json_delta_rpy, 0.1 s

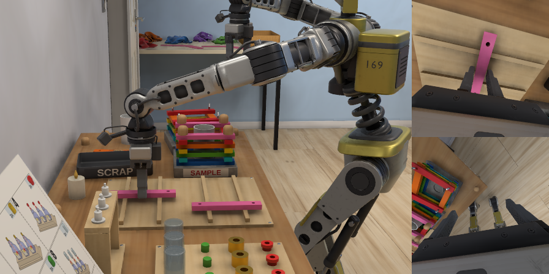R 402 -30 243, 0 0 -100, 0 -100 0, 110. L 315 630 25, 0 0 -100, 55 -83 0, 27. Base. Camera -416 1614 509, 48 -83 -28, -87 -50 1

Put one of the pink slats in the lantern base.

{"left": {"grip": 0.00}}
